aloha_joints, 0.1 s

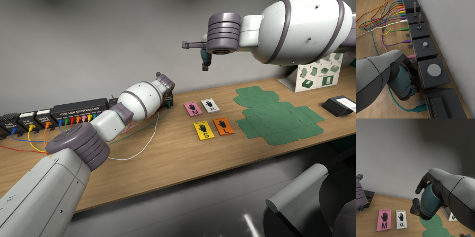R joints 138 74 -114 130 -141 86 -88, 661 -415 370, 29 -19 -94, 78 -52 35, 6, tips 24 39 133, 27 77 136, 9 54 93. L joints 87 -8 -80 51 38 -87 155, 851 -223 36, 35 -38 -85, -10 -92 37, 0, tips 23 -45 132, 28 -71 136, 9 -56 78. Torso joints 492. Base. Head -27 47. Camera 177 -36 658, 61 -31 -73, -45 -89 0
[1.525, -0.139, -1.401, 0.896, 0.671, -1.525, 2.711, 0.00, 0.023, -0.045, 0.132, 0.028, -0.071, 0.136, 0.009, -0.056, 0.078, 2.407, 1.296, -1.994, 2.262, -2.466, 1.502, -1.542, 0.05, 0.024, 0.039, 0.133, 0.027, 0.077, 0.136, 0.009, 0.054, 0.093, 0.492, 0.000, 0.000, 0.000, -0.470, 0.821]

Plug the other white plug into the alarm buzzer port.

[1.524, -0.133, -1.398, 0.907, 0.673, -1.532, 2.707, 0.00, 0.023, -0.045, 0.132, 0.027, -0.072, 0.136, 0.009, -0.055, 0.079, 2.406, 1.297, -1.994, 2.262, -2.466, 1.502, -1.541, 0.05, 0.024, 0.039, 0.133, 0.026, 0.078, 0.135, 0.009, 0.054, 0.093, 0.492, 0.000, 0.000, 0.000, -0.470, 0.821]
